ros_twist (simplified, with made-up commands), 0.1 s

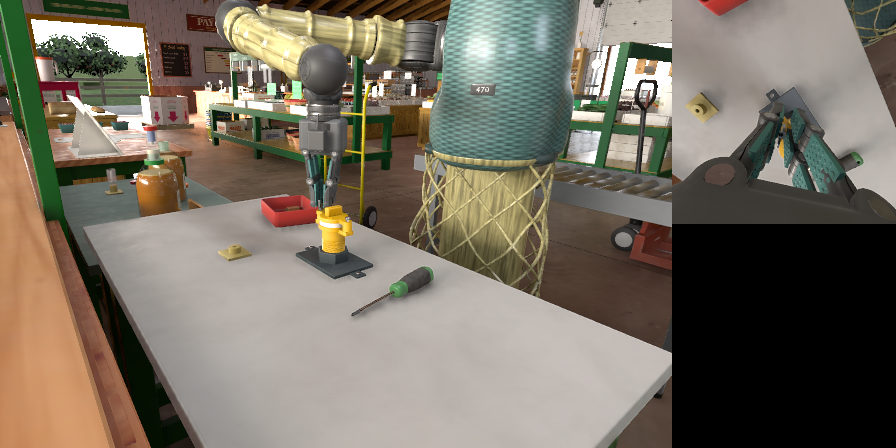R 684 -189 119, 0 0 -100, -23 97 0, 12. Camera 1374 209 331, -84 -45 -32, -48 88 2

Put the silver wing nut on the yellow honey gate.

twist: {linear: {x: 0.000, y: -0.008, z: 0.010}, angular: {x: 0.00, y: 0.00, z: 0.00}}
gripper: {position: 0.009}
